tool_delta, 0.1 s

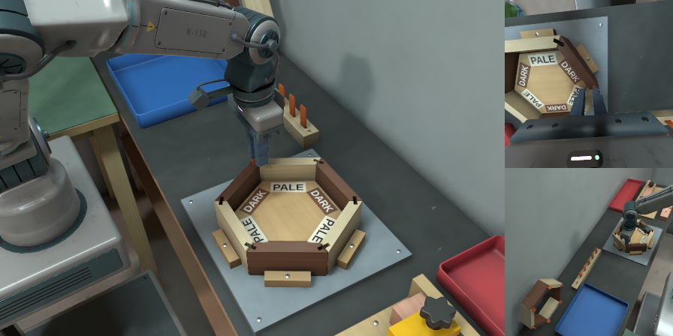R -27 568 648, 0 100 0, -45 0 89, 14. Camera 654, -4 68 73, 100 7 0

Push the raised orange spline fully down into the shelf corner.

R500501495500500500510
